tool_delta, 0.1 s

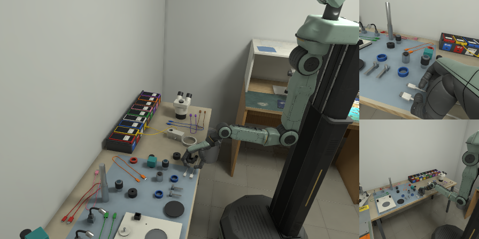R 126 955 1089, -12 89 -44, -96 0 26, 5, tips 22 39 129, 24 74 131, 8 53 90, -13 48 80. Base. Camera 1745, 3 52 86, 100 -6 0

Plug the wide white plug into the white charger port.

R500498507500500500501t500500501i500499499m500500500r500500500 B500500500
